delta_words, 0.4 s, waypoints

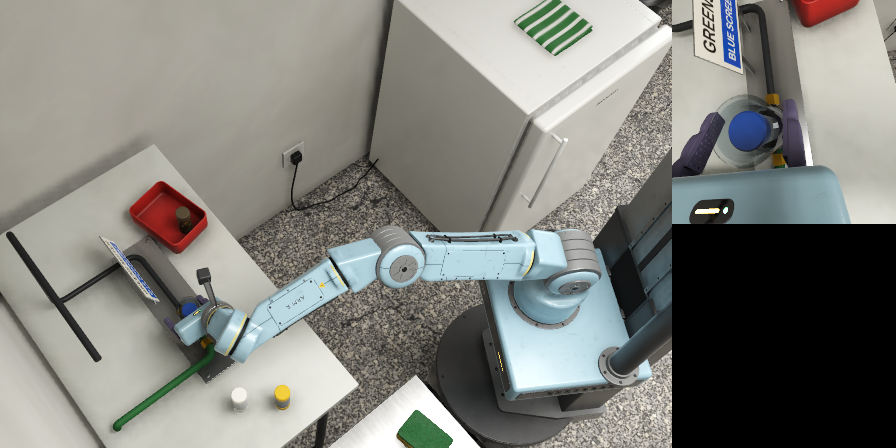R -207 1478 631, -50 62 61, 77 -2 64, 67. Base. Camera 1583, 4 87 49, 100 -5 0

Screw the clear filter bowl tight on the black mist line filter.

R left 11 up 1 away 8 ccw 25 B500500500
